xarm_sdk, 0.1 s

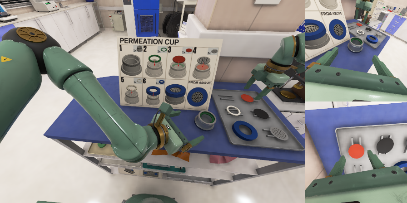R 590 -453 954, -1 0 -100, -99 -13 1, 67. L 371 -103 977, 50 -78 -38, -84 -54 0, 104. Base. Camera 172 5 1307, 67 5 -74, 7 -100 0
right.set_servo_cartesian([590.0, -452.8, 954.1, 179.6, 0.3, -82.3])
right.set_gripper_position(519)
left.set_servo_cartesian([370.8, -102.9, 976.8, 179.8, -67.8, -57.0])
left.set_gripper_position(803)
base.move(0.0, 0.0, 0.0)

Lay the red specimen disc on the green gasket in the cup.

right.set_servo_cartesian([589.4, -452.6, 937.9, 179.6, 0.4, -82.5])
